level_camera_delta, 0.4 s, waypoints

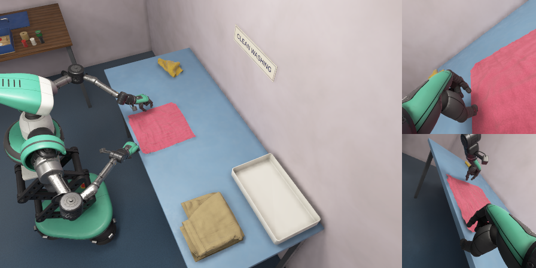R -370 1450 1037, 6 98 21, 28 -22 93, 17, tips 15 24 124, 15 69 125, 6 44 74, -10 40 66, -22 40 59. L -318 1463 1414, 20 97 15, -77 25 -58, 17, tips 15 -24 124, 15 -70 125, 6 -43 74, -10 -40 66, -21 -39 60. Base. Camera 2320, 2 77 63, 100 -2 0

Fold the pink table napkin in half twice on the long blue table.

R531499523502526498501t500500500i500500500m500500499r500500500l500500500 L483500496500506500501t500501500i500500500m500500500r500500500l500500500 B500500500
